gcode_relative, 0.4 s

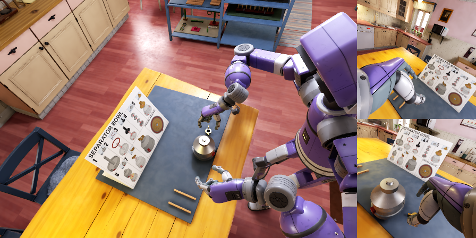R 450 -101 1029, 7 28 -96, 98 -19 2, 41, tips 15 8 124, 15 85 125, 7 43 74, -10 40 66. L 493 194 1226, 39 -68 -62, -87 -50 1, 33, tips 16 -14 125, 15 -80 126, 6 -44 74, -10 -40 66. Base. Camera 536 397 1874, 6 -55 -84, -100 2 -8

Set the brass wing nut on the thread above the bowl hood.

T1 G91 G1 X-4.9 Y-21.0 Z-20.6 A-6.9 B1.7 C3.2 S40.6
T2 G91 G1 X0.0 Y0.0 Z0.0 A0.0 B0.0 C0.0 S33.1
